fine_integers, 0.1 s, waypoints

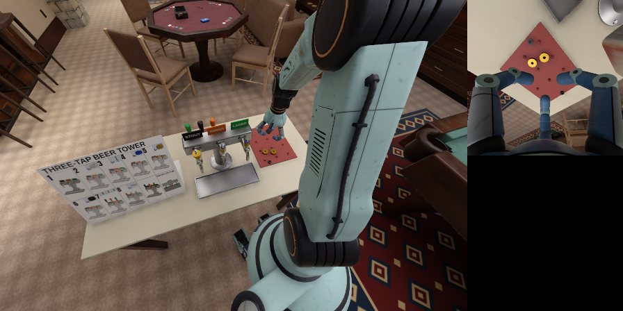R 360 -202 172, 0 0 -100, 100 9 0, 41, tips 0 -28 133, 24 14 133, -25 14 133. Base. Camera 33 176 741, 46 -26 -85, -49 -87 0
35957,-20217,17222,-21132,-23211,-5,4068,0,-2812,13285,2447,1425,13299,-2478,1425,13251,0,0,0

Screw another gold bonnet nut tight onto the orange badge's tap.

35493,-20718,9667,-18572,-25321,-25,4067,0,-2765,13198,2437,1420,13306,-2365,1418,13239,0,1,0
